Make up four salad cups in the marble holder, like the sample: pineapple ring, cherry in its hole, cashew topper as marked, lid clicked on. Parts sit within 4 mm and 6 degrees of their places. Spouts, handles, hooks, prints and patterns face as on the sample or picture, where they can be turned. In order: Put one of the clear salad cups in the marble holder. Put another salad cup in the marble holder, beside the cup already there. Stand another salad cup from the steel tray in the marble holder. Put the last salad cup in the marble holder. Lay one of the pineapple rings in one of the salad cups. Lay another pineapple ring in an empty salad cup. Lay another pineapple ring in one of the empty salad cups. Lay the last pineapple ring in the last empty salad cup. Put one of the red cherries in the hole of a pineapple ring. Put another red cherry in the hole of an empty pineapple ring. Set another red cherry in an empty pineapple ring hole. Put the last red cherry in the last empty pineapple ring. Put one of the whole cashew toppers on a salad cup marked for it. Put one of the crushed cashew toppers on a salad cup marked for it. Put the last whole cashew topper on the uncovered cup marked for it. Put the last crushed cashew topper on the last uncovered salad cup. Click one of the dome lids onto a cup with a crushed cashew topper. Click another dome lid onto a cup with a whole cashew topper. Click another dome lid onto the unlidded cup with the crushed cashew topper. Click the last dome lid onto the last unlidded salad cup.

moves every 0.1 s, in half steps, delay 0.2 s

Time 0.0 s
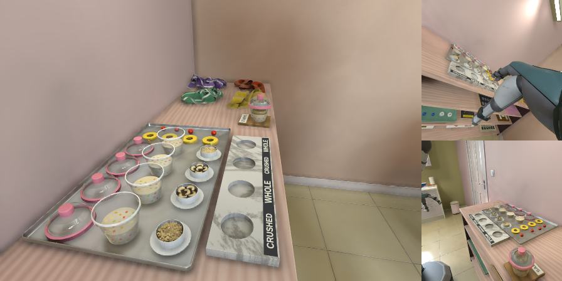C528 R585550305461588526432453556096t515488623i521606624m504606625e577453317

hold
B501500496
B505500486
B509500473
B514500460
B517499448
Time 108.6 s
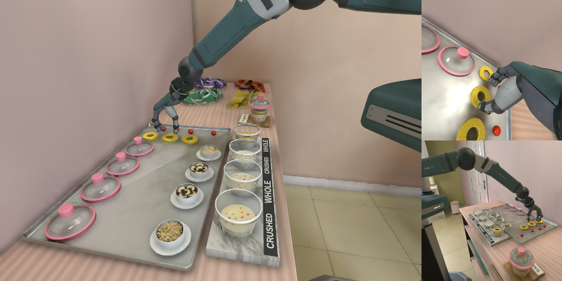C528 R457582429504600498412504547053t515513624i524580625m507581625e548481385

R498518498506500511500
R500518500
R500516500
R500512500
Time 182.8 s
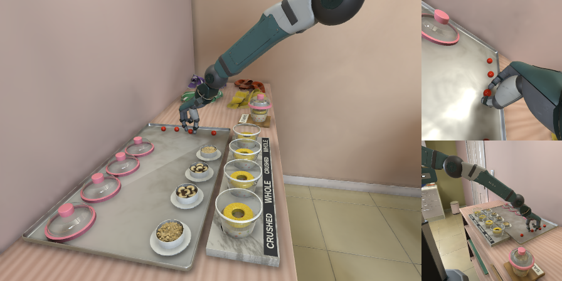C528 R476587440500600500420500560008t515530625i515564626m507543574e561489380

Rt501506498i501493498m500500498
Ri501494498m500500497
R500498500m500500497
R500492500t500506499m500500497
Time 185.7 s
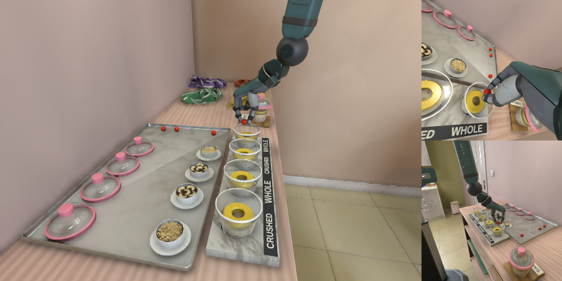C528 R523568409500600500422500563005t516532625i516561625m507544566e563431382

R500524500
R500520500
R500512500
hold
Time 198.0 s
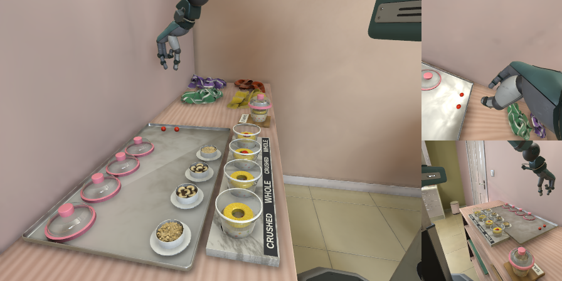C528 R462530445500600500414500552015t515526624i515568625m507543574e551427396

hold
R500500500
hold
hold
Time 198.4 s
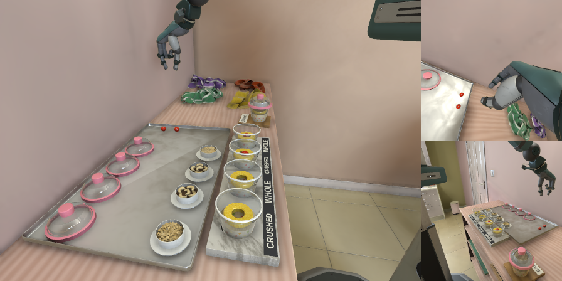C528 R462530445500600500414500552015t515526624i515568625m507543574e551427396

R502504500
R500514500e500516500
R500526500e500528500
R500536500e500536500
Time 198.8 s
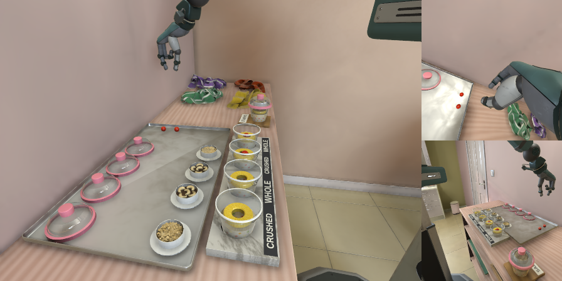C528 R462531445500600500414500552015t515526624i515568625m507543574e551429396

R500544500e498542500
R500550500e498546502
R500544502e498542500
R500536500e500536500
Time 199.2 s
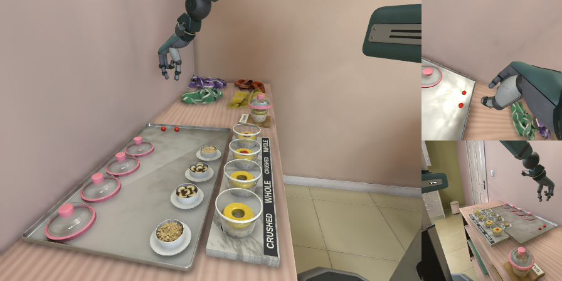C528 R462541445500600500414500552015t515526624i515568625m507543574e550438396

R502532500e502534500
R502538500e500540500
R500544500e500544500
R500544500e500544500
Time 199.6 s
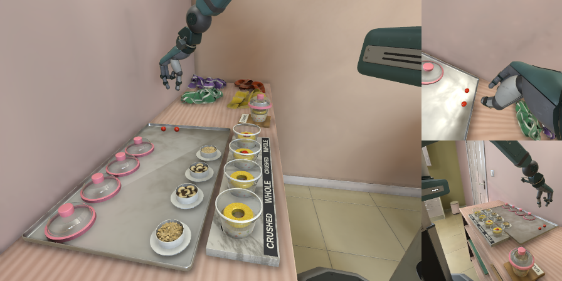C528 R462550445500600500414500552015t515526624i515568625m507543574e550446396

R500542500e500542500
R500536500e500538500
R500534500e500536500
R500538500e500538500
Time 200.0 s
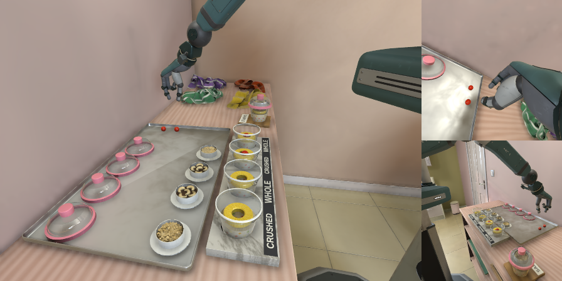C528 R462559445500600500414500552015t515526624i515568625m507543574e550455396

R500540500e500540500
R500538500e500540500
R502538502e500538500
R502538500e500538500
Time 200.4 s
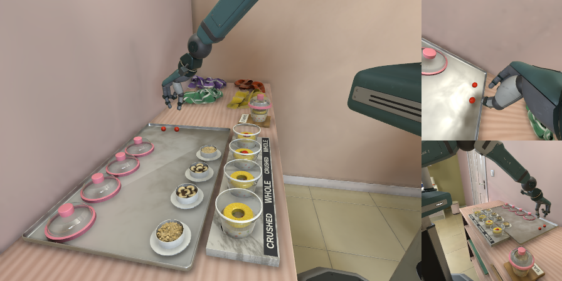C528 R462568445500600500414500552015t515526624i515568625m507543574e550464396

R500538500e500538500
R500536500e500538500
R500534500e502536500
R500526500e504532497
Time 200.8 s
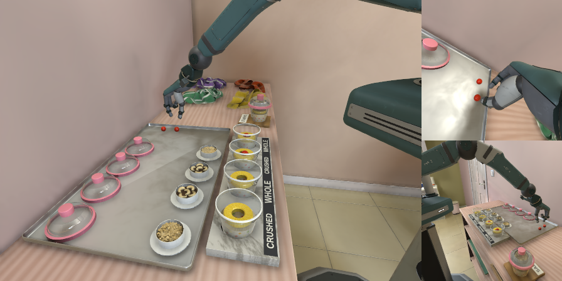C528 R462576445500600500414500552015t515526624i515568625m507543574e550473396

R500514500e502520500
hold
hold
hold
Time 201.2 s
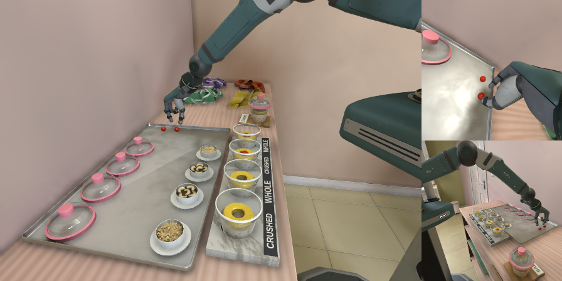C528 R462580445500600500414500552015t515526624i515568625m507543574e551477396

hold
hold
R502512502
R500524502
R500526502
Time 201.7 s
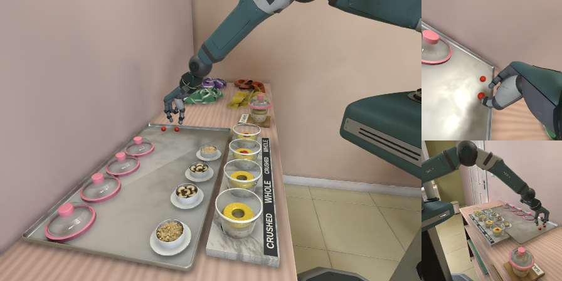C528 R462580445500600500414500552015t515526624i515568625m507543574e551478396

R500524500
R500522500
R500518500
R500512500
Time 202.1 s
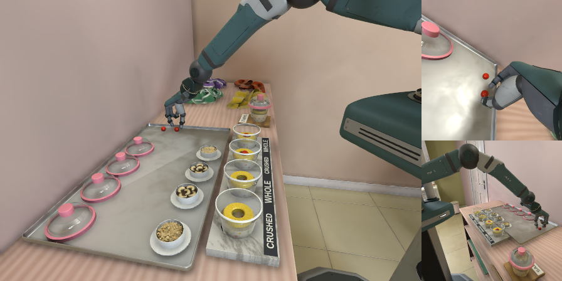C528 R462585445500600500414500552015t515526624i515568625m507543574e549481397

hold
hold
Rt500505500i500494500
hold
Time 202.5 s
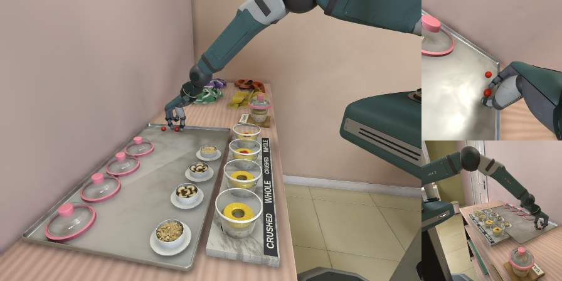C528 R462588445500600500414500552015t515526624i515568625m507543574e549482397

Rt500505500i501494500
Rt500504500i501495500
Rt500502500i500498500
Rt500503499i500496499
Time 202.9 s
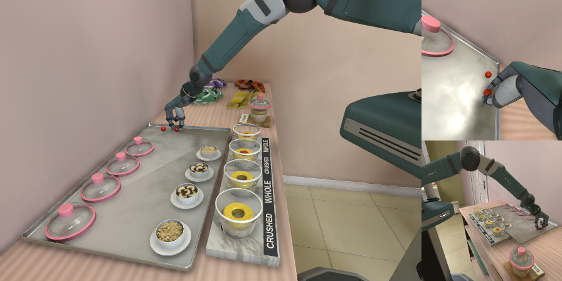C528 R462588445500600500414500552007t515531625i516562626m507543574e549482397

Rt500505498i500494498m500500497
R502492500t500507498i501493498
R502482500m500500497
R500472500m500500497
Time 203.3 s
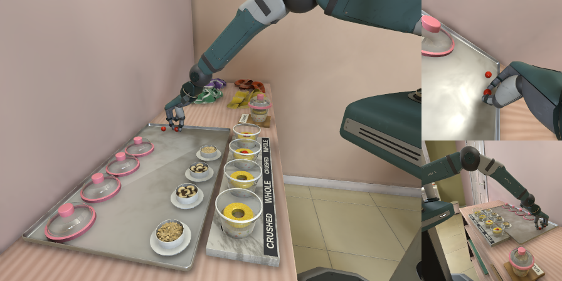C528 R462587445500600500414500552006t515531624i515561626m507544572e549482397

R500468500t500506499m500500497
R500470500
R500476500m500500497
R500486502
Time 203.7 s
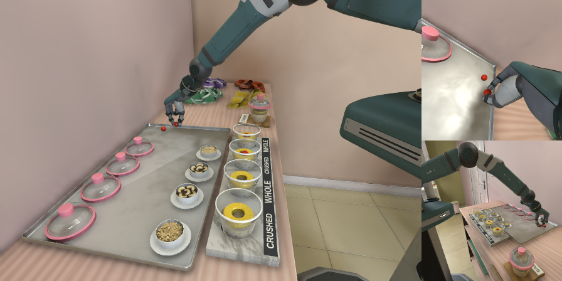C528 R462581445500600500414500552006t515531624i515561626m507544568e551478396

hold
hold
hold
R508488486
R517476469500498500500
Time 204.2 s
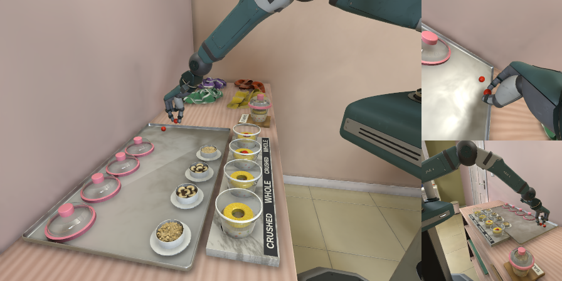C528 R462579446500600500414500552006t515531625i515561626m507544566e551477396

R530472444500494500500
R543478423500492500500
R549484412500492500500
R552488407500490498500
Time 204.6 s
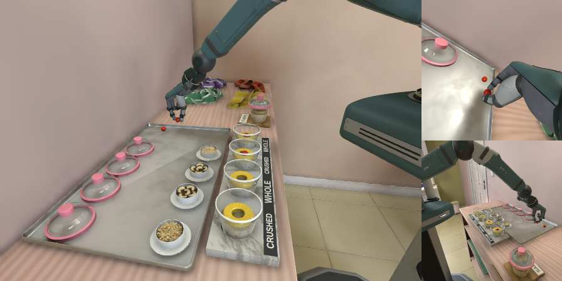C528 R467574437500600500413499549006t515531625i515561626m507544566e555465390

R551488403500488498500
R549488404500488498500
R549488404498488498500
R549488404498488498500
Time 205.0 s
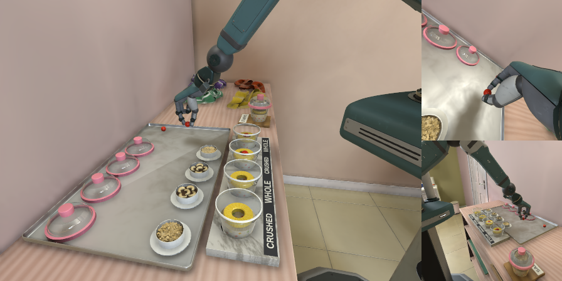C528 R478571416500600501409499542006t515531625i515561626m507544566e561452381

R549488404500486498500
R549488404500484500500
R549488404500484500500
R551488403498484498500
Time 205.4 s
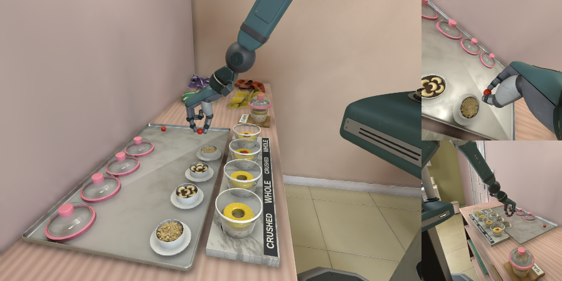C528 R490569396500600501405500533006t515531625i515561626m507544566e567444372

R549488404498482498500
R549488402500480498500
R548488404500480500500
R547490410498480500500
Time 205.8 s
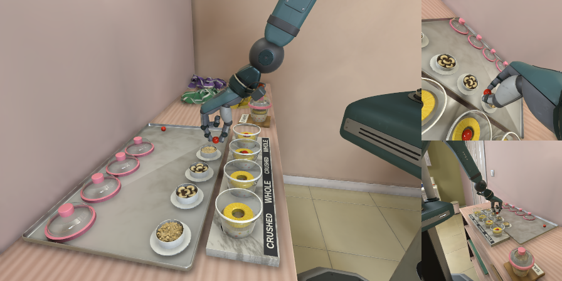C528 R501566376500600501402500520006t515531625i515561626m507544566e575437363

R539498422498482498500
R531508433498486498500
R520524454498490498500
R513540471500492500500
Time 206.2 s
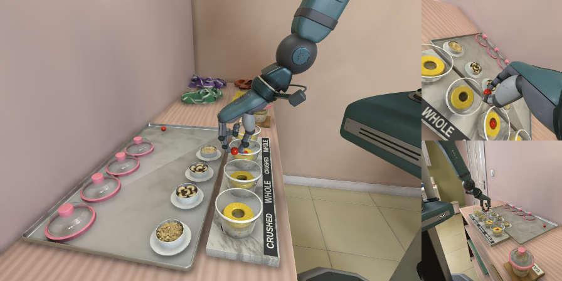C528 R511565358500600501400500506006t515531625i515561626m507544566e580434357

R505540485500496500500
R501532494
R502526498
R500520498
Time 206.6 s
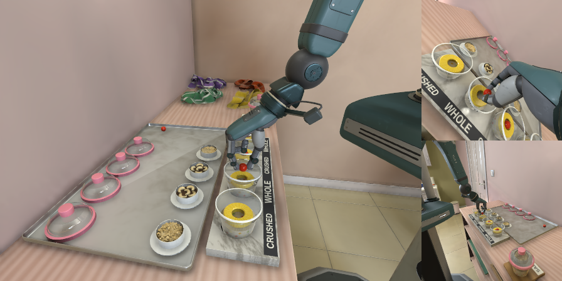C528 R513572353500600500400500502006t515531625i515561626m507544566e573438356

R500512498
R500504500
hold
hold
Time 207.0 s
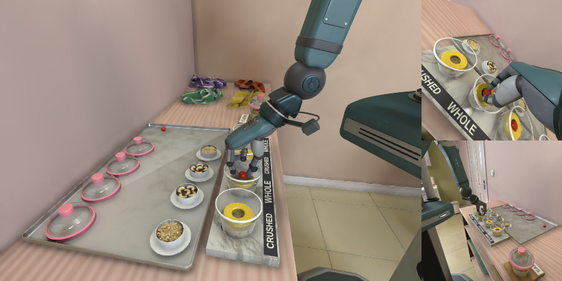C528 R513576353500600500400500502006t515531625i515561626m507544566e570440356

Rt501505499i501496499
Rt500502500i500499500
Rt500499500i500501500
Rt500497500i500503500
Rt500496500i500504500
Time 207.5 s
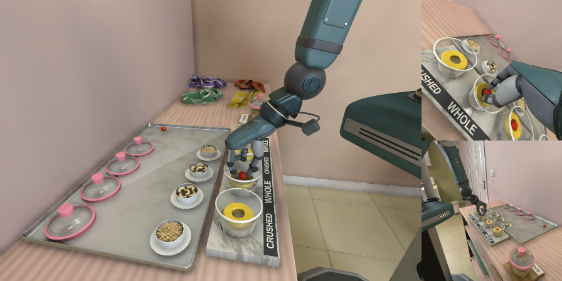C528 R513576353500600500400500502007t515531625i516561626m507544566e570440356

hold
Ri499503500
Rt500498500
R500498500i499502500
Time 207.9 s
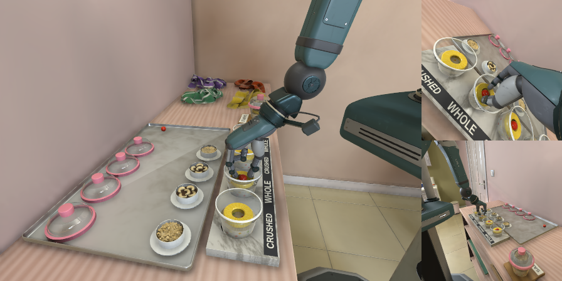C528 R513576353500600500400500502012t515527625i516564626m507544566e570440356

R500482500
R500464502t500501500i500501500m500500502
R498454509500502500500m500499504
R487454519500506500500t500499500i500502500m500498504
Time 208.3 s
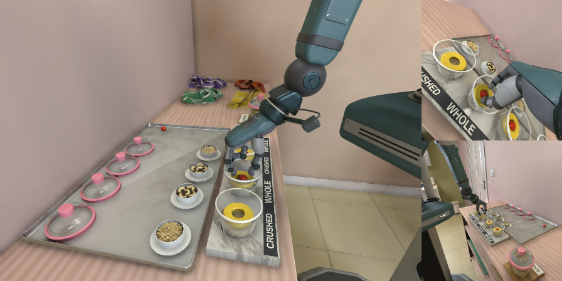C528 R513572353500600500400500502014t515526625i515566626m507544566e574437356

R469470542500512500500m500499504
R453488567500516500500
R446502581500518500500m499500502
R443510588500518500500m499501502
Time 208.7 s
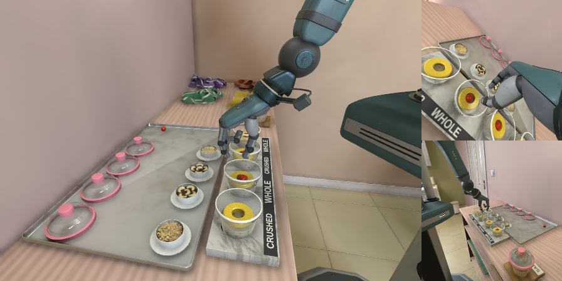C528 R507566362500600500400500510015t515526625i515568626m507542571e577435359

R443512588500518500500
R443512590500516500500
R443512590502516502500m500501501
R443512590502514502500m500501501
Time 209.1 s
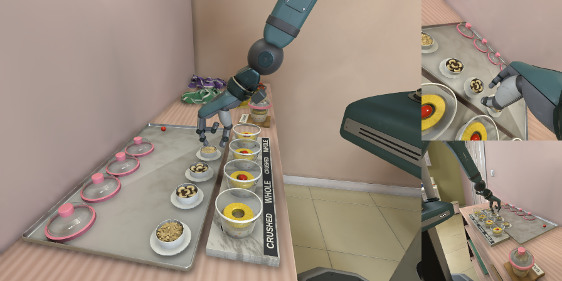C528 R494568380501600499403501523015t515525625i515569626m506543573e569441366

R443512590500514502500
R445512587500514502500
R445512587500512500500
R445512589502510500500
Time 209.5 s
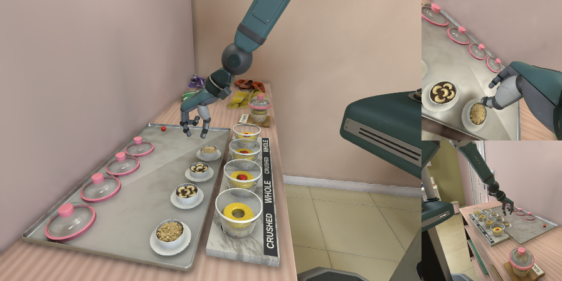C528 R481571399500600499406500534016t515525625i515569626m506543574e562449375

R443512590502510502500
R442512586500510502500
R444512585500510502500
R445512587500508502500
